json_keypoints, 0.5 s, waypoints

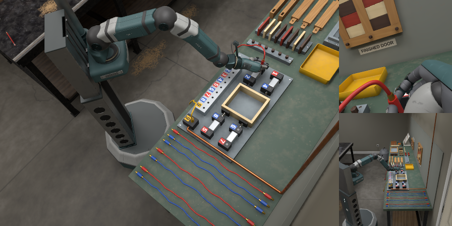R 805 -202 910, 81 33 -49, 41 -91 7, 1, tips 19 34 106, 19 55 108, 6 45 63. Base. Camera 326 -1014 2100, -3 50 -87, 96 -22 -16
{"arm": {"points": [708.0, -240.7, 969.3, 800.6, -191.8, 909.6, 809.2, -211.2, 911.0], "thumb": [18.9, 33.7, 106.1], "index": [19.0, 55.0, 108.5], "middle": [6.3, 45.1, 63.2]}, "base": [0.0, 0.0, 0.000]}

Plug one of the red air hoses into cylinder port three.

{"arm": {"points": [707.5, -241.0, 955.2, 803.0, -191.3, 901.3, 810.9, -209.7, 902.0], "thumb": [22.9, 56.7, 94.1], "index": [26.0, 29.0, 84.5], "middle": [6.3, 45.2, 63.2]}}
